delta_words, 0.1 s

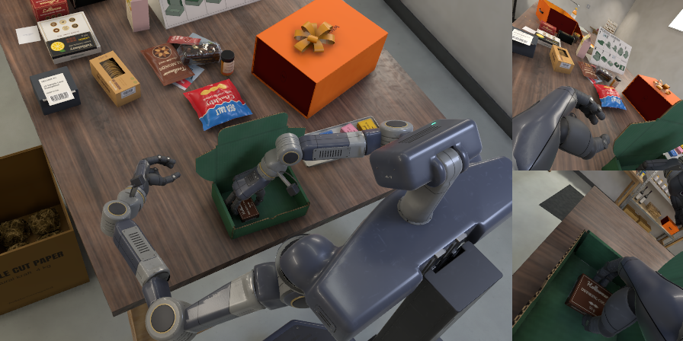R 117 1469 892, 1 100 0, -92 1 -39, 54, tips 15 13 124, 23 82 126, 6 82 125, -10 43 56, -22 41 51. L -93 1320 902, 81 38 44, 48 0 -88, 23, tips 15 -28 124, 23 -66 126, 6 -66 125, -10 -40 66, -22 -39 60. Base. Camera 1496, 8 82 57, 100 -10 0

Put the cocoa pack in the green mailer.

R right 3 up 45 away 1 open 12t500492500i500507500m500507500r500499502l500499502 L right 0 tipaway 0 open 1t500500500i500500500m500500500r500500500l500500500 B500500500
